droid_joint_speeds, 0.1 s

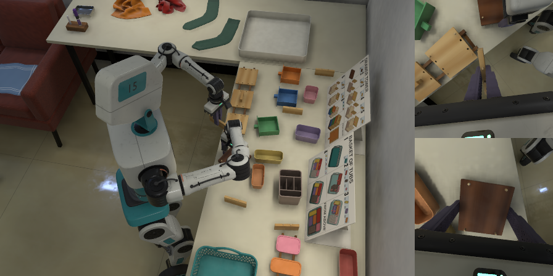R joints 88 3 -113 80 -88 67 47, 438 27 815, 0 -1 -100, -51 86 0, 111. L joints 87 49 -93 113 86 -86 4, 417 203 911, 0 0 -100, -87 -50 0, 10. Torso joints 383. Base. Camera 90 -960 2470, 13 57 -81, 95 -31 -7

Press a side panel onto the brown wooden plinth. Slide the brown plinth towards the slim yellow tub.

[0.01, 0.00, -0.02, 0.04, -0.05, -0.02, 0.05, 0.00, 0.00, 0.00, 0.00, 0.00, 0.00, 0.00, 0.00, 1.00, 0.000, 0.000, 0.000, 0.00]
